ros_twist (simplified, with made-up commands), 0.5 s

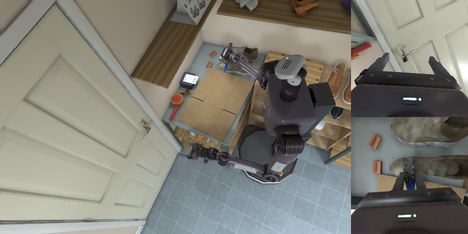R 294 -594 961, -7 -41 -91, -95 31 -7, 28. L 659 127 997, 93 -28 -25, 37 78 50, 110. Base. Camera 391 552 2394, 21 -43 -88, -97 0 -23

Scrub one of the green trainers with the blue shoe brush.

right_twist: {linear: {x: -0.005, y: 0.004, z: -0.038}, angular: {x: 0.00, y: 0.00, z: 0.00}}
right_gripper: {position: 0.018}
left_twist: {linear: {x: 0.000, y: 0.000, z: 0.000}, angular: {x: 0.00, y: 0.00, z: 0.00}}
left_gripper: {position: 0.110}
cmd_vel: {linear: {x: 0.000, y: 0.000}, angular: {z: 0.000}}
